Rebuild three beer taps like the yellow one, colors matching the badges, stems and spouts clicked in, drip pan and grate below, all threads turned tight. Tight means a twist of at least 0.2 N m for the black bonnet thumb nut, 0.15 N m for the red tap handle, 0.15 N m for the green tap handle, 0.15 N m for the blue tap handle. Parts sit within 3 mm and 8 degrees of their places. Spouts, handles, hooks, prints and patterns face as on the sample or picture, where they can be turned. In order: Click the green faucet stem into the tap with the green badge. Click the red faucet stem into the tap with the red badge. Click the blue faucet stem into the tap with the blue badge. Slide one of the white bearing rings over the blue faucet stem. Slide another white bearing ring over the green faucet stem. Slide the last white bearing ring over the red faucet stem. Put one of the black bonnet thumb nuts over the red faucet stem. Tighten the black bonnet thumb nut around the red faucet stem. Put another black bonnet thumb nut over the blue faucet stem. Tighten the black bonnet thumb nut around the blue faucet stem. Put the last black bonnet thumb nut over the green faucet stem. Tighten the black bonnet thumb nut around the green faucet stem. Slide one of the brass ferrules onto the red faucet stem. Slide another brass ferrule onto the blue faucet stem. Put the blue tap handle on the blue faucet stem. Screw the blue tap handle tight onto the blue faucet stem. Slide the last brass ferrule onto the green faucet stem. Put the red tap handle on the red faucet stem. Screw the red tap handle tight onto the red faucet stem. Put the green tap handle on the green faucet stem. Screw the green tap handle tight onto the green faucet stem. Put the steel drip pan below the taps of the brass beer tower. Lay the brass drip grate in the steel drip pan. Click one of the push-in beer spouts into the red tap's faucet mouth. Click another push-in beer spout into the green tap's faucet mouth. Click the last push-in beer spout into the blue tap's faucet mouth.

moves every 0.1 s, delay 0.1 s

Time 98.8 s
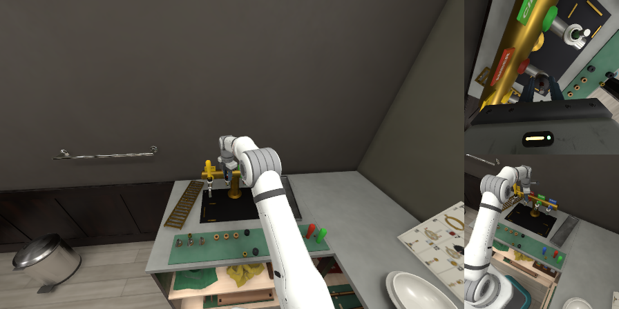C532 R496648421500600500567500426028e520563335

hold
R500499499500500500510
R500499499500500500508
hold
R500499500500499500500
R500500500500488500500
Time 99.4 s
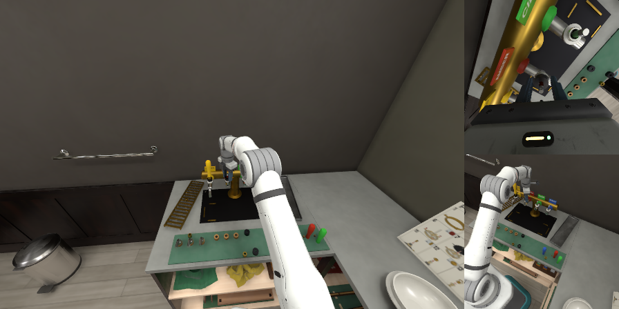C532 R496647421500600500567500426036e520563336

R500501499500466500500
R499500499500450500500
R499500499500444500500
R500500500500443500500
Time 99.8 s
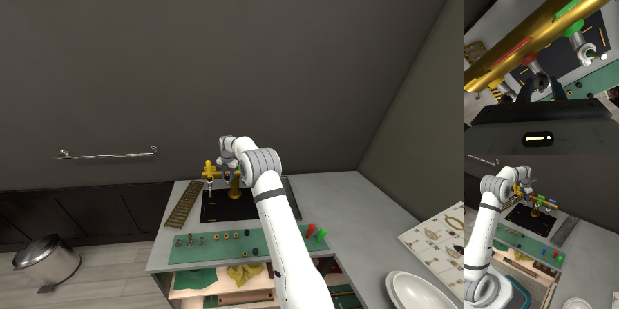C532 R496648421500600500598500480036e520563335

R500500500500443500500
R500499500500444500500
R500500500500444499500
R500500500500444499500
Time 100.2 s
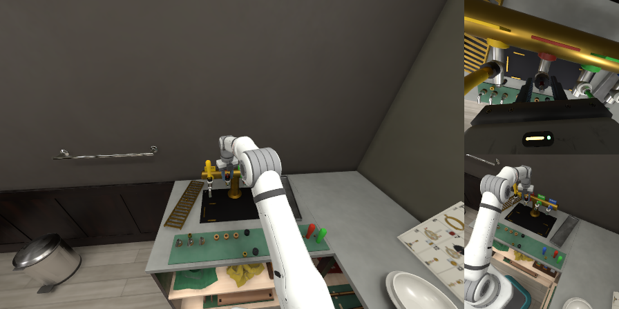C532 R496648421500600499586500550036e520563335

R500500499500443500500
R500499499500443500500
R501499500500444500500
R500499500500444500500
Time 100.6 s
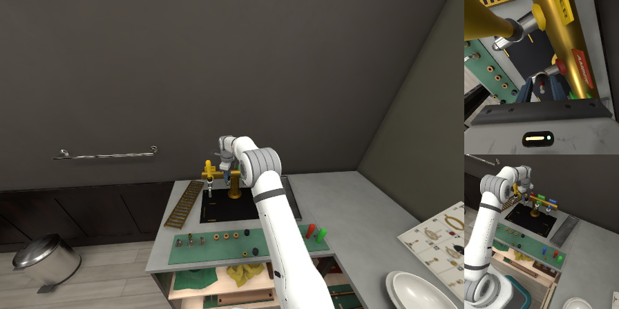C532 R496648421500600500521500598036e520563335

R500500500500443500500
R500500500500443500500
R500500500500444500500
R500499500500444500500
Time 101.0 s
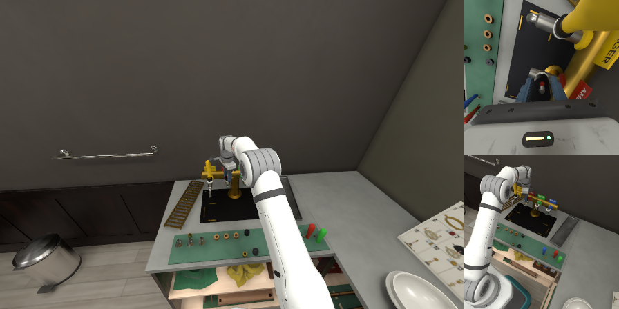C532 R496648421500600499441501581036e520563336

R500499499500443500500
R500499499500454500463
R500500500500476500500
R500500500500493500500
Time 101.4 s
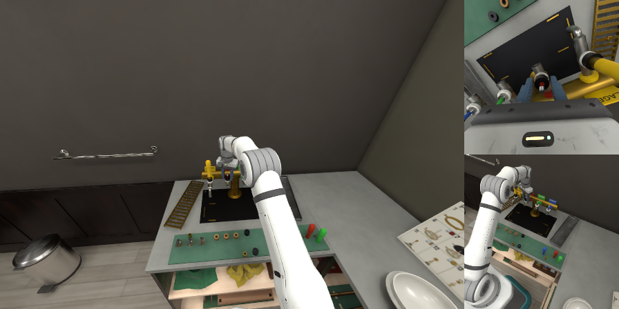C532 R496647421500600499403501523035e520563335

hold
hold
hold
R500500500500510500500
R500500500500532500500
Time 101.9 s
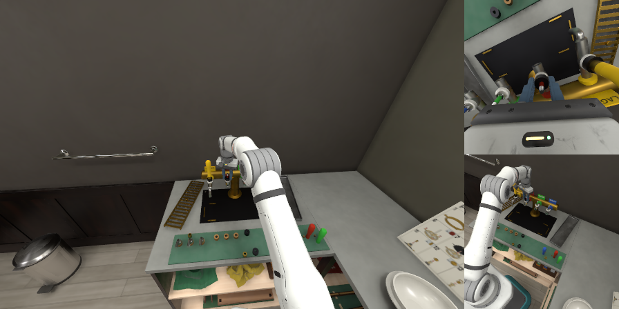C532 R496648421500600499403500522028e520563336

R500500500500550500500
R500500500500556500500
R501500500500556500500
R501500499500556500500
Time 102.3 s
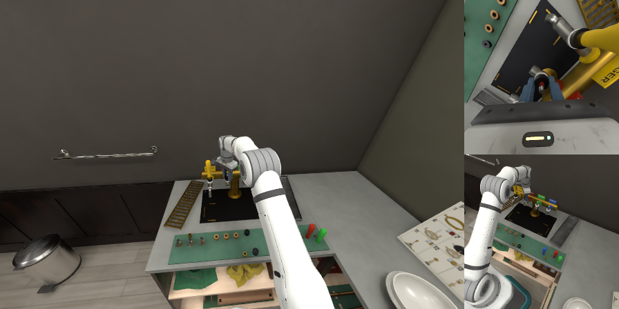C532 R496648421500600499440501580028e520563336

R501500499500557500500
R501500499500557500500
R501500499500557500500
R501500499500557500500
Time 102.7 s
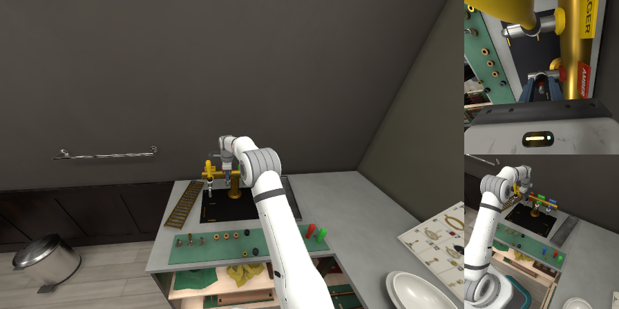C532 R496648421500600499519501598028e520563335

R501500499500556500500
R501500498500556500500
R501500498500557500500
R501500498500557500500
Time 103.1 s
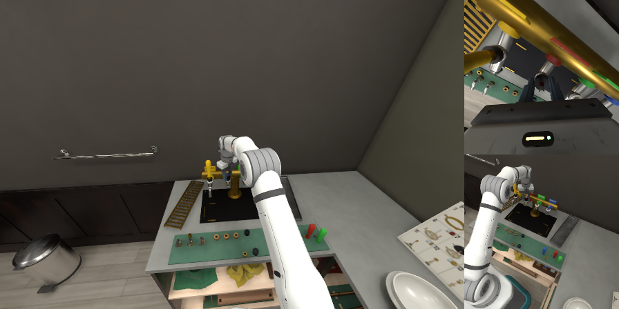C532 R496648421500600499580500560028e520563335

R500500498500556500500
R500500498500556500500
R500500498500557500500
R500500498500557500500
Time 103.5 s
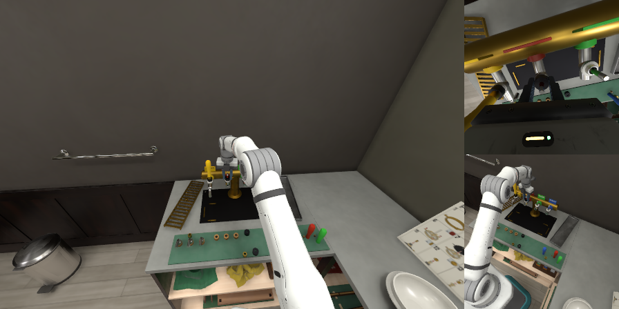C532 R496648421500600500598500482028e520563335

R500500498500546500500
R500499499500487500500
hold
hold
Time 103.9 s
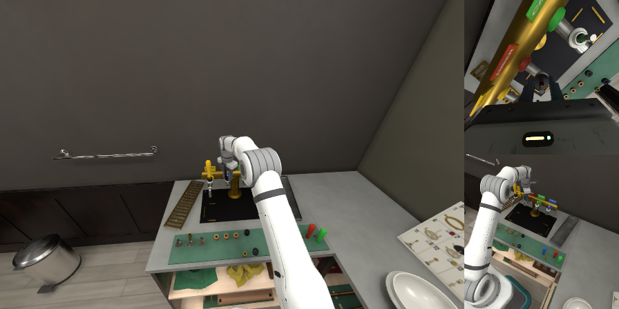C532 R496648421500600500582500443029e521563335

hold
hold
R501499500500510500500
R501499500500520500500
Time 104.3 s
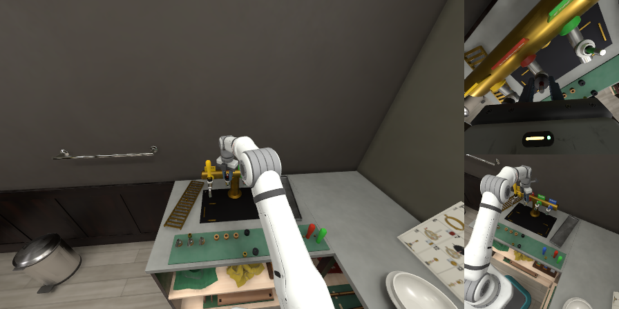C532 R496648421500600500588500453028e520563335

R501499500500526500500
R501499500500526500500
R501499500500518500500
hold
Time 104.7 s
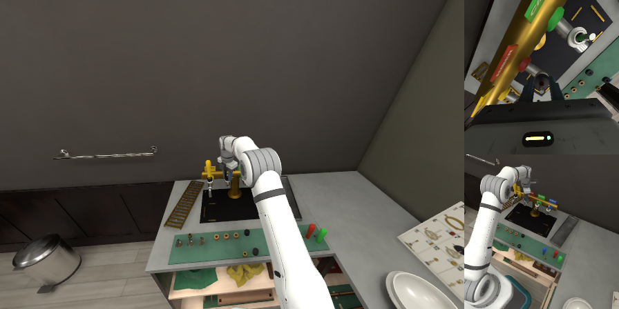C532 R496648421500600500569500427029e521563335

hold
R500499500
hold
R500499500500502500511
hold
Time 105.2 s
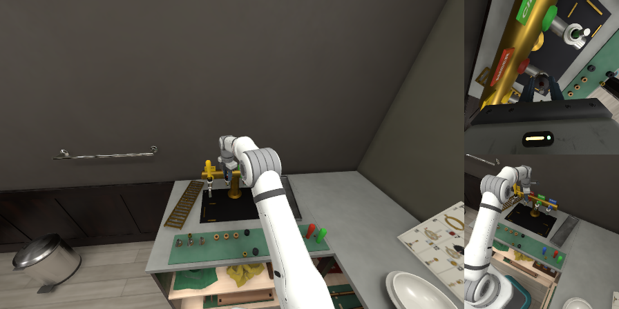C532 R496648421500600500567500425028e520563336

hold
hold
R500500500500501500500
hold
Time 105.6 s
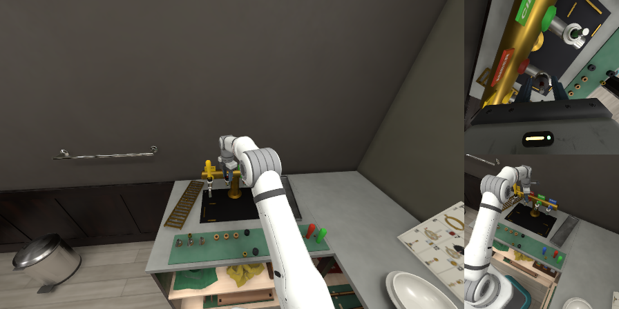C532 R496647421500600500565500424039e520563336

hold
R500494499
R500485499
R500471498
